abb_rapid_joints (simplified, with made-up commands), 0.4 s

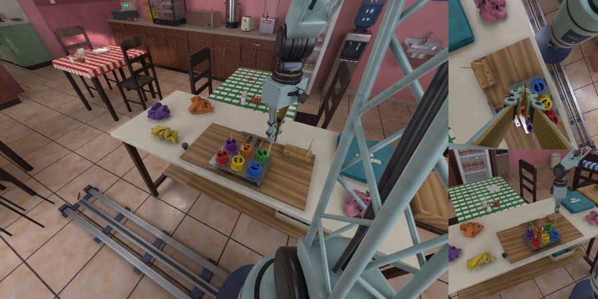R joints 24 11 131 -2 37 -32, 483 -210 242, 0 -3 -100, -18 98 -3, 5. Torso joints 67. Base. Head -22 44. Camera 56 179 700, 66 -27 -70, -38 -93 0
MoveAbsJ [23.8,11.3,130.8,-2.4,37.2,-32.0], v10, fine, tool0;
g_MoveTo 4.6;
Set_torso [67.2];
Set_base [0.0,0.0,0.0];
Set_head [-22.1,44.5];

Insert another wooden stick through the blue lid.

MoveAbsJ [18.4,9.1,133.3,-0.1,37.8,-28.6], v200, fine, tool0;
g_MoveTo 0.0;
Set_base [0.2,0.1,0.0];
Set_head [-22.0,44.5];
